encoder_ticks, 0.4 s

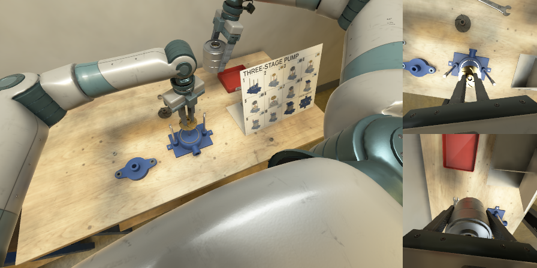R joints 95 58 -98 91 -76 78 -54, 636 -378 236, 2 24 -97, -100 9 0, 95. L joints 80 -3 -89 98 79 -93 114, 464 -160 168, 0 0 -100, 22 -97 0, 22. Torso joints 841. Base. Head -28 60. Camera 118 -36 689, 44 -23 -87, -47 -88 0
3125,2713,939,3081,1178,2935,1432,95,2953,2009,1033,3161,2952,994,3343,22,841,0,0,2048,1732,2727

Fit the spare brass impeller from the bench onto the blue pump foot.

3128,2716,941,3083,1182,2938,1431,85,2903,2011,977,3136,2894,1046,3329,0,842,0,0,2048,1732,2726
